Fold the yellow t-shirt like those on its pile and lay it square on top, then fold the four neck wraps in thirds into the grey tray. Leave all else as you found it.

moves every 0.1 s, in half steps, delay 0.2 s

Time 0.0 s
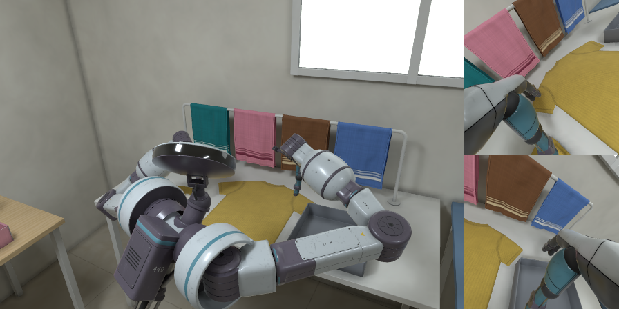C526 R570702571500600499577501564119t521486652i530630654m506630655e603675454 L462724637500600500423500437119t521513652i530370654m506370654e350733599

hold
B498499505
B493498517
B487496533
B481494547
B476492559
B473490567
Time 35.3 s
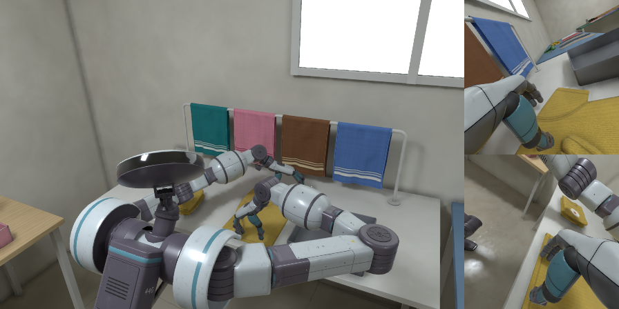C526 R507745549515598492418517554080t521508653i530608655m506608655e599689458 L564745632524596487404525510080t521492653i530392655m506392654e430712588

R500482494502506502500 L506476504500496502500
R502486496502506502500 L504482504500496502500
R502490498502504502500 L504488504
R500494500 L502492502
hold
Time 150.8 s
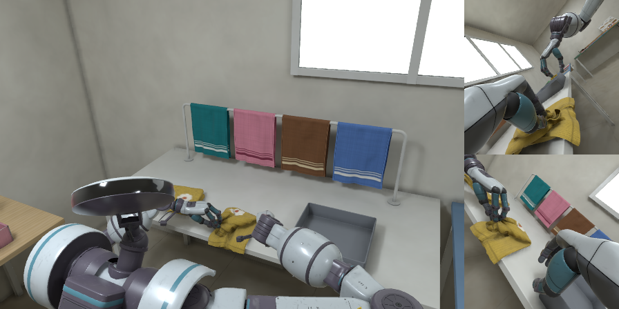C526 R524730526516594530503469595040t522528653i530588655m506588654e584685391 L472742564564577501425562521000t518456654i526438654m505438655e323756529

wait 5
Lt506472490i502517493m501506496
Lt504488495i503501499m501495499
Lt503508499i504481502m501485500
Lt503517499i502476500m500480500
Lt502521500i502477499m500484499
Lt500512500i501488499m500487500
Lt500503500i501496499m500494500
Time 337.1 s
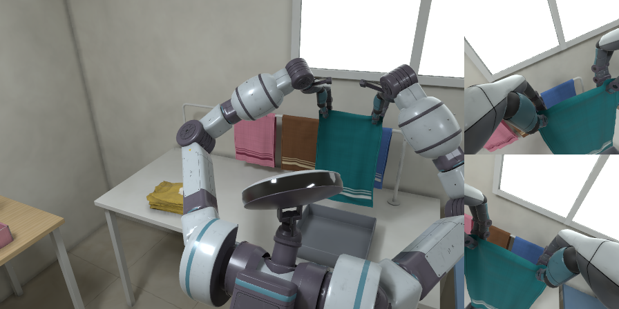C526 R627626562491596527547480586000t521549653i530566654m506565654e667662460 L588626583527596508453520414000t522452653i530434654m506439655e459636557

R487526485498500500500e511502483 L487526483
R485528483496500500500e516492471 L487528483500500502500
R487528483496500498500e516494471 L487530483500500504500
R487528483 L487528483
R489532483496500500500 L489532483498498504500
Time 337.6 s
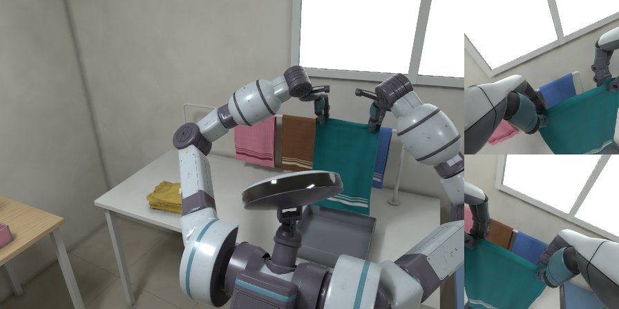C526 R624633558493597525546481587000t521549653i530566654m506565654e670664456 L584633579525597508454519413000t522452653i530434654m506439655e456639558

R489532485496500500500 L491530483
R491532485 L491532483e488504499
R493534486498498500500 L491532483498500502500
R493532486496498500500 L493532486498500502500
R493534488496500502500 L495536488498500504500
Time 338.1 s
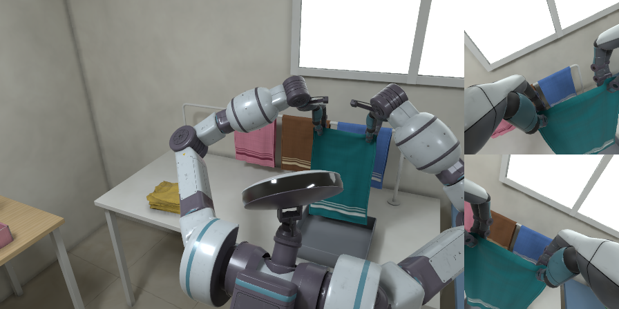C526 R621642553494597523546482587000t521549653i530566654m506565654e672667453 L581641574522597508454518413000t522452653i530434654m506439655e452642558

R493536490 L495536490
R493536490498500502500 L493536490498500502500
R493534488496500502500 L493534488
R493532486 L493532486496500502500
R493530486 L491532483e486508499
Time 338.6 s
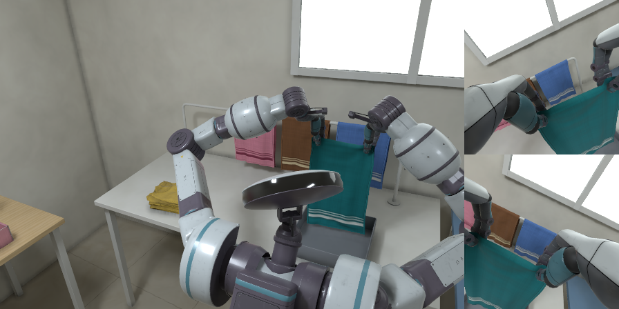C526 R619651550493598521546485587000t521549653i530566654m506565654e674673450 L579650571521598506454515413000t522452653i530434654m506439655e449646559

R491530483498500502500 L491530483
R489528481496500502500e507508486 L491528481498500502500
R489526479e512492473 L489526481
R489526479498500502500e514484465 L489526479498500502500
R487526477498500502500e512492471 L489526477
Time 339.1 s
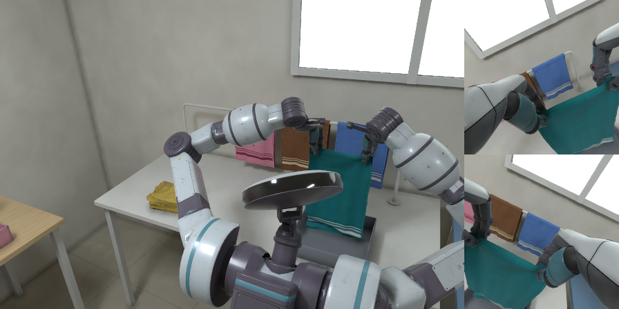C526 R616659545492598519546487588000t521549653i530566654m506565654e676677447 L577659566520598504454513412000t522452653i530434654m506439655e446649559

R489526477498500502500 L487528475496500502500
R489528477 L487528477
R487528477496500502500 L487526477
R487524475 L487524475498500502500
R486524473 L485524475
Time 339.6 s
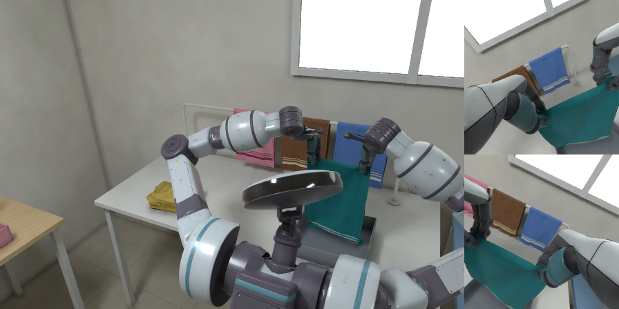C526 R613667539491598517546489588000t521549653i530566654m506565654e679677440 L574666560519598502454511412000t522452653i530434654m506439655e443651559

R486524473498500502500 L488526473498502502500
R485524475496500502500 L487526475496502502500
R487524477 L487526475
R487526477498500502500 L485524475
R487526475 L487524475498500502500e488502497
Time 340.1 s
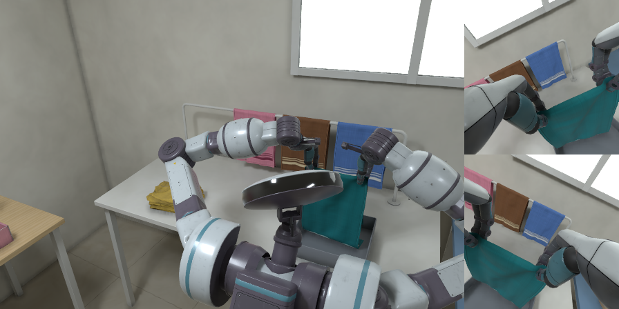C526 R609673532490598515547491588000t521549653i530566654m506565654e680680437 L570673553518598500453509412000t522452653i530434654m506439655e440654559

R487526475496500502500e507508484 L487524475
R487526477 L487526477498500502500
R489524477 L487528477496500502500
R487528477496500502500 L487528477
R487528477 L489526477498500502500
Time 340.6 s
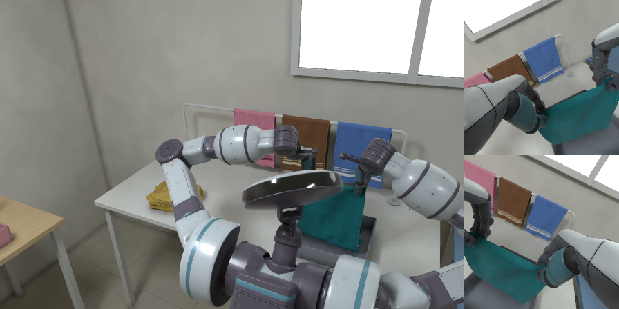C526 R606680525489599513547493588000t521549653i530566654m506565654e681682433 L567680546517599499453507412000t522452653i530434654m506439655e437656558

R487526477 L489526477498500502500
R489526477498498500500 L487528477496500502500
R489526477496498502500 L487526477
R489526479 L489524479498500502500
R493514488 L495514488
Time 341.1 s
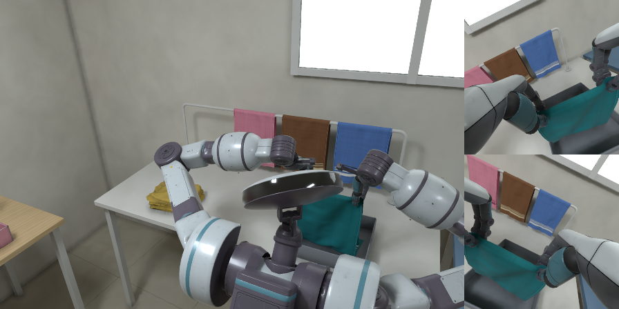C526 R603688519489599511546495588000t521549653i530566654m506565654e682686430 L563687540516599496453504412000t522452653i530434654m506439655e435659558

R498504496 L498506496
hold
L500500500
hold
hold
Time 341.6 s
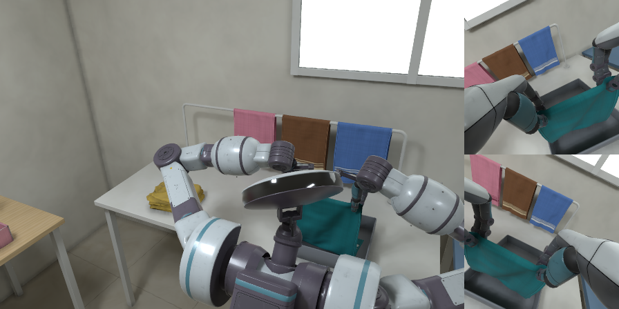C526 R601691516488599510546497589000t521549653i530566654m506565654e683687428 L562691537515599496453503412000t522452653i530434654m506439655e434660558

R495512490 L495510490
R489522481498500500500 L489522481498500500500e490504497
R487526477e503506488 L489526477e492504498
R489524479498500502500e503506486 L489524479498500502500
R491522481e503506486 L489522481
